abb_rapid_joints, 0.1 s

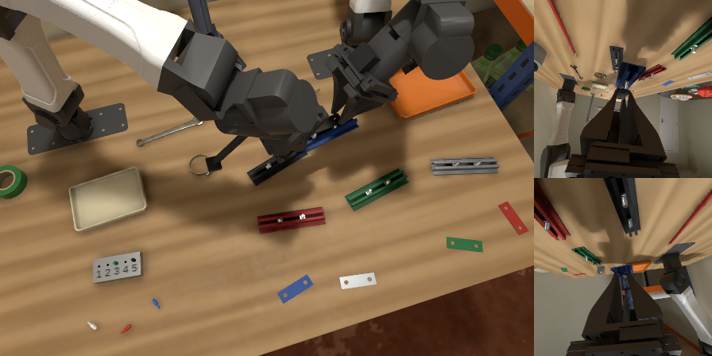R joints 54 16 98 32 61 -37, 272 93 98, -11 68 -72, -98 -18 -2, 15. L joints 13 -26 129 56 50 -58, 254 174 124, 13 -69 -71, 98 19 0, 19. Camera 532 -24 639, -37 9 -93, 29 96 -2
T_ROB_R: MoveAbsJ [53.9,15.9,98.4,31.8,60.7,-37.4], vmax, fine, tool0;
T_ROB_R: g_MoveTo 15.0;
T_ROB_L: MoveAbsJ [12.7,-26.4,129.4,55.5,50.2,-58.1], vmax, fine, tool0;
T_ROB_L: g_MoveTo 19.2;

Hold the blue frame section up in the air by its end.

T_ROB_R: g_MoveTo 4.9;
T_ROB_L: MoveAbsJ [12.7,-26.4,129.4,55.1,50.2,-57.6], vmax, fine, tool0;
T_ROB_L: g_MoveTo 17.6;
